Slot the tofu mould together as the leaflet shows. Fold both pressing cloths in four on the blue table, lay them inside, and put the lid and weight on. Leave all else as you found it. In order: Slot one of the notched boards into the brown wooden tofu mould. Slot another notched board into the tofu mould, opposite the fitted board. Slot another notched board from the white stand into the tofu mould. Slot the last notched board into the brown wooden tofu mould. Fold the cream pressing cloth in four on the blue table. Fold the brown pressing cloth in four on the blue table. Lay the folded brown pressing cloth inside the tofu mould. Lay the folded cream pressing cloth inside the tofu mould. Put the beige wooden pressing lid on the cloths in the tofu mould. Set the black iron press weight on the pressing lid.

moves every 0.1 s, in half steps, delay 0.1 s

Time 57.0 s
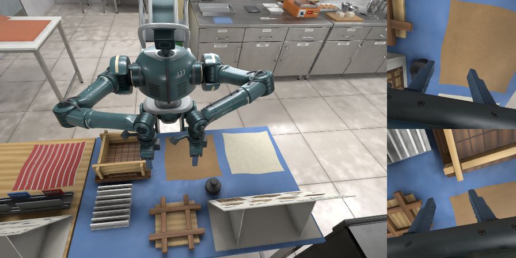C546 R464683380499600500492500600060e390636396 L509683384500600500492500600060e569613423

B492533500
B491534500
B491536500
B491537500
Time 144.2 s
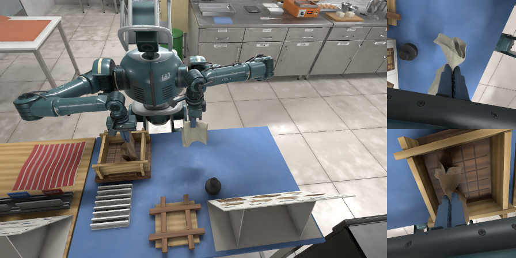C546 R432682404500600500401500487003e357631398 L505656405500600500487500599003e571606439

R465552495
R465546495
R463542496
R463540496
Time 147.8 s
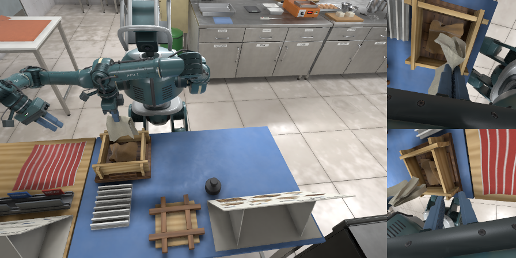C546 R372657398552585507415552489026e322641460 L425656410501600500487500599003e500594417

hold
hold
hold
hold
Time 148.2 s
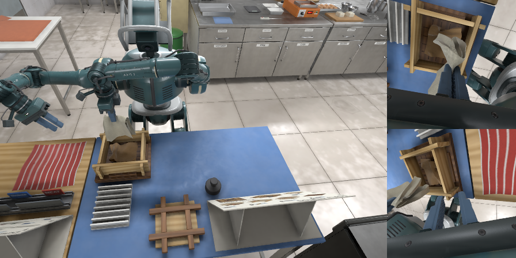C546 R372657398552585507415552489026e322641460 L423656410500600500487500599003e497594417

hold
hold
L500500500
hold
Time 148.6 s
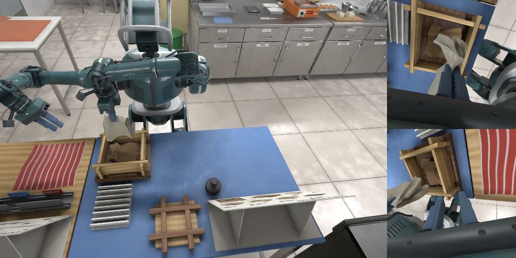C546 R372657398552585507415552489026e322641460 L423656410500600500487500599003e497594417

hold
hold
hold
L499516502
L499532502
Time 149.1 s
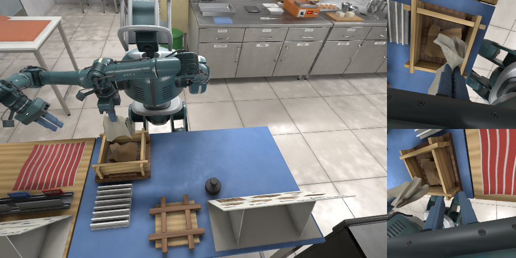C546 R372657398552585507415552489026e322641460 L423656410500600500487500599003e497594417

L497552503
L497564503
L500570497e492522488
L500568490e492522488
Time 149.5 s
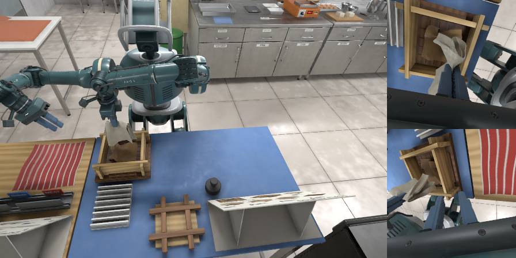C546 R372657398552585507415552489026e322641460 L422666410500600500487500599003e496598415

L502564481e494526485
L504560473e495530483
L505556465e497532485
L503554464e497532485
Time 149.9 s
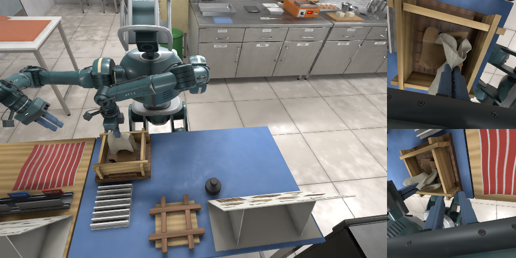C546 R372657398552585507415552489026e322641460 L423680407500600500487500599003e494604412

L504550463e497532485
L504546463e497528488
L504544463
L503540464
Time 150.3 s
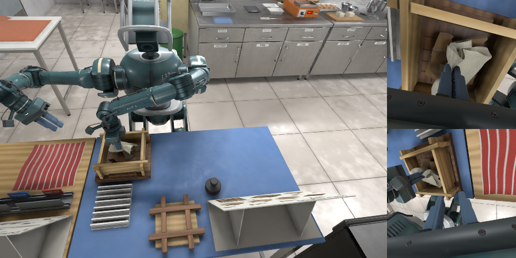C546 R372657398552585507415552489026e322641460 L424691399500600500487500599003e493611408

L504530470
L505522478500500500523
L503512490
hold
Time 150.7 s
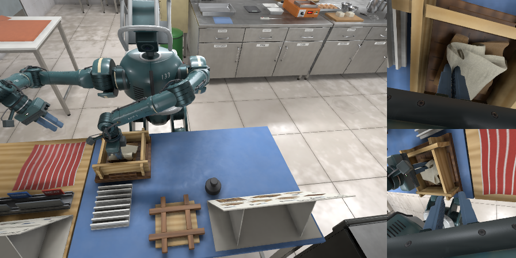C546 R372657398552585507415552489026e322641460 L425698392500600500487500599008e493616406

hold
L500496500
L498480499
L500462497
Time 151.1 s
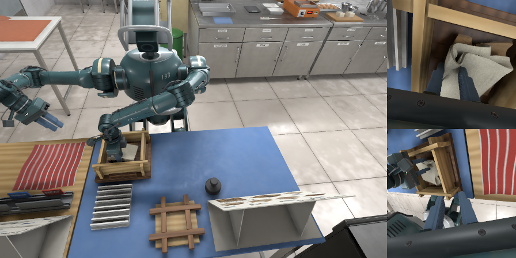C546 R372657398552585507415552489026e322641460 L425698392500600500487500599026e493617406

L506442492
L520434485500500500514e525466507
L545446467e543468504
L568466450
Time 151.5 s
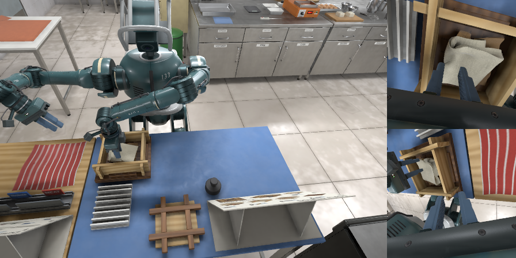C546 R372657398552585507415552489026e322641460 L426687390500600500487500599027e496611407

L587482434
L596492428
L598496429e572504496
L598498429e565506498
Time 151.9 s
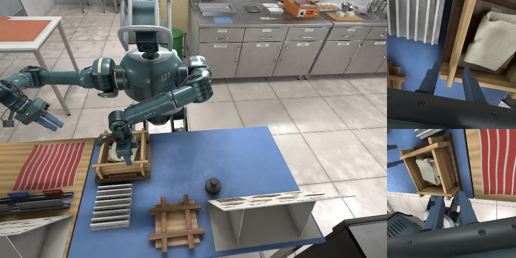C546 R372657398552585507415552489026e322641460 L444682377500600500487500599040e511610406

L593502431e557510499
L589510433e550518499
L584516437e542522498
L580520441e535524498
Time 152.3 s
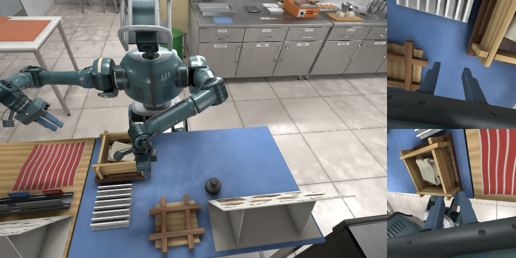C546 R372657398552585507415552489026e322641460 L464683363500600500487500599040e524613406

L578524442e531528497
L578524442e527530496
L578524442e521528496
L575524445e515528497
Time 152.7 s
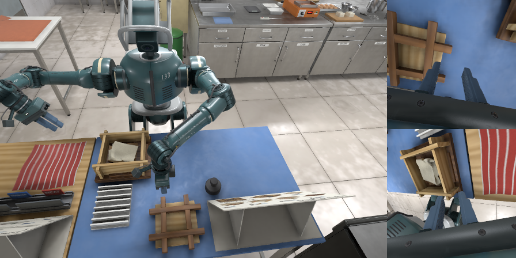C546 R372657398552585507415552489026e322641460 L481687350500600500487500599040e530619405

L562520455e508524496
L545514467
L522506482
hold
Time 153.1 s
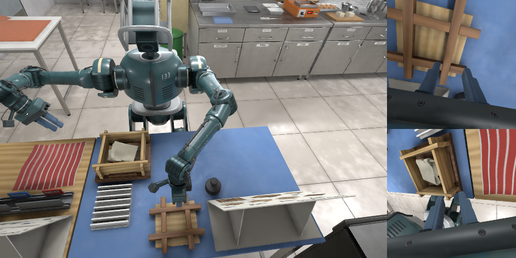C546 R372657398552585507415552489026e322641460 L495692341500600500487500599040e532624404

hold
hold
L496510499
L488524498
L480544497500498503500
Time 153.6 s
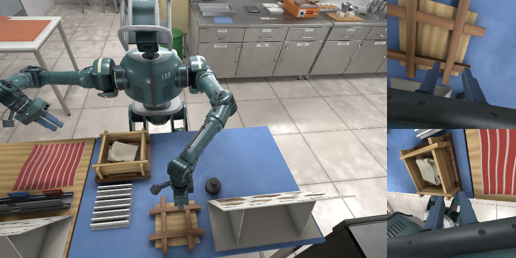C546 R372657398552585507415552489026e322641460 L495693340501600500487500599040e532625404

L474556497
L480558497
L488552498e484522495
L496540499e488514496
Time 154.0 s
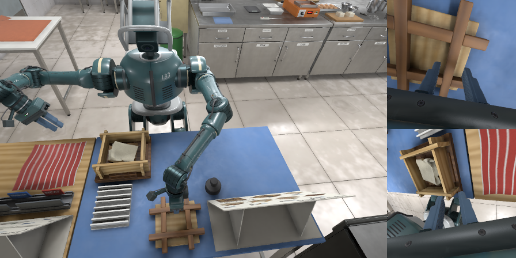C546 R372657398552585507415552489026e322641460 L491703339499600500486500599040e529631402

L499524502e495510496
L502512501e501508498
hold
hold
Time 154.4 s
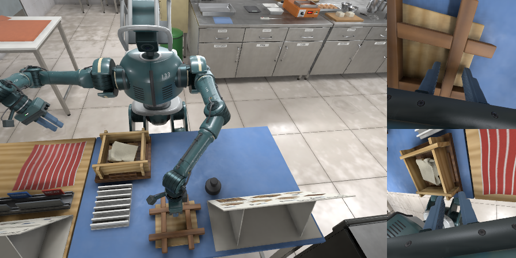C546 R372657398552585507415552489026e322641460 L490709339499600500486500599040e527634401

L500498500500500500460
hold
hold
hold
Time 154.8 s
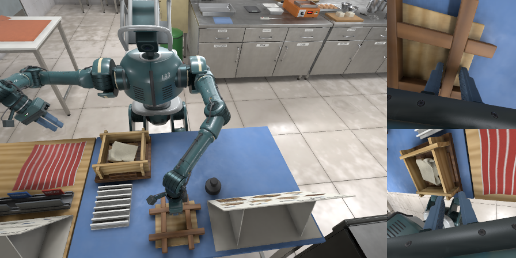C546 R372657398552585507415552489026e322641460 L490709339499600500486500599025e527634401

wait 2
L500498500
L500486500
L500468500
L500438497
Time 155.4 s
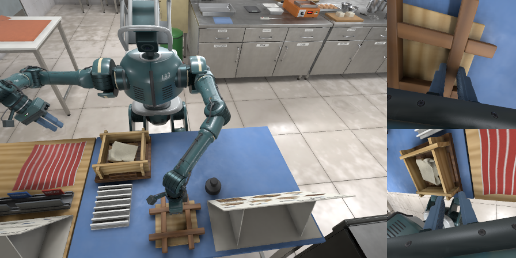C546 R372657398552585507415552489026e322641460 L490709339499600501486499599020e528634401

L498416499
L499402502
L495404506e501446511
L486418517498500499500e501450511
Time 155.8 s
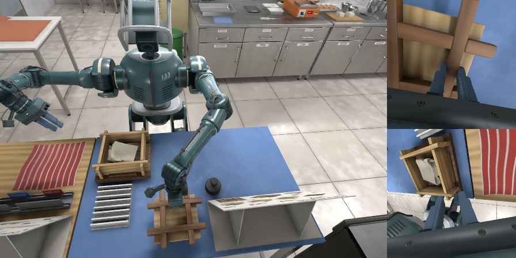C546 R372657398552585507415552489026e322641460 L490693339499600501486499599020e529626403

L475436531e504454514
L460460550e510460516
L450478565e512464514
L442490576e507468513
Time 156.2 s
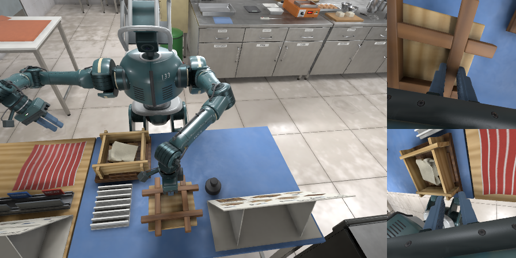C546 R372657398552585507415552489026e322641460 L485679346500600500486500599020e530616405

L436494580e498470512
L435498581e492474509
L435498581e487476507
L438496581e479476507
